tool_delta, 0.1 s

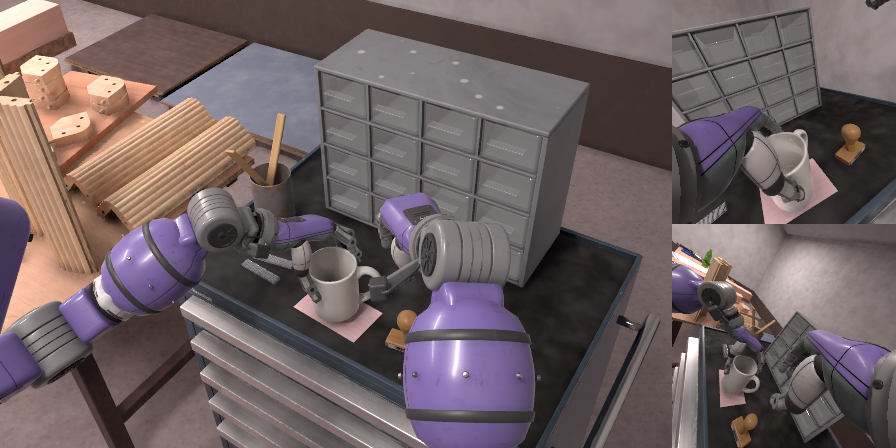R 44 591 625, -7 94 34, -23 -35 91, 35, tips 15 22 124, 21 72 126, 3 72 126, -13 73 122. L -43 747 755, 38 92 -12, -71 21 -68, 71, tips 16 -1 124, 21 -86 125, 4 -87 125, -12 -82 122. Camera 831, -4 65 76, 100 6 0

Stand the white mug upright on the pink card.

R501499502500500500501t500500500i500500500m500500500r500500500 L501500498500500500485t502454493i499525497m501514498r501506499
